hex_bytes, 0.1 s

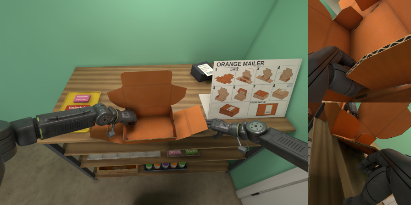R 258 615 334, -31 93 18, -80 -36 48, 58, tips 12 4 105, 18 75 106, 3 75 106, -10 75 102, -23 76 91. L -115 616 383, 0 98 18, -91 8 -40, 0, tips 11 -34 103, 17 -44 104, 2 -43 104, -10 -43 102, -25 -42 92. Base. Head -3 49. Camera 631, 0 76 65, 100 0 0

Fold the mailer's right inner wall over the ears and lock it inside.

81B8807B18417FF7E647C800800800800800800800800800800800800800800800800800800800800800FFF800800800800800800800800800800800800800800800800800800800800
